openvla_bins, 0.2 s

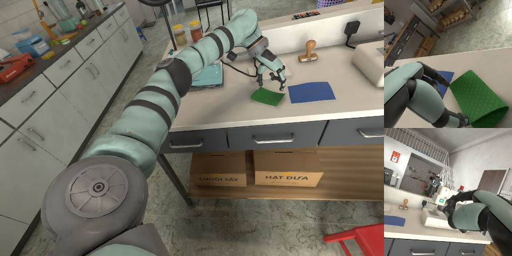R 345 36 158, 10 -4 99, 42 -90 -7, 0, tips 28 65 79, 24 92 102, 4 34 54. L 259 -139 593, 25 67 70, -73 -35 59, 37, tips 13 -6 104, 12 -73 105, 6 -37 62. Camera 426, -24 -67 -71

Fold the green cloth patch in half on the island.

128 128 128 128 128 128 0 128 128 128 128 128 128 128 128 128 130 132 134 128 128 128 116 128 128 128 128 128 128 128 128 128
